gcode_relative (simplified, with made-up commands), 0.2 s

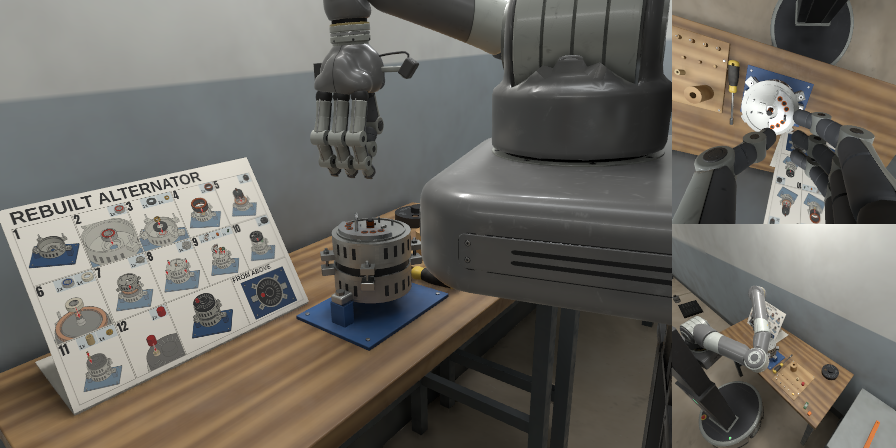R 385 -186 271, 0 -1 -100, 4 100 -1, 20, tips 0 -23 176, 30 20 178, 0 20 178, -30 21 178. Base. Camera 21 530 433, 47 -82 -31, -88 -48 -7

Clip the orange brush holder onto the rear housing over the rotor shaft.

G91 G1 X1.2 Y-1.9 Z-1.0 A-1.2 B0.3 C-4.2 S19.6
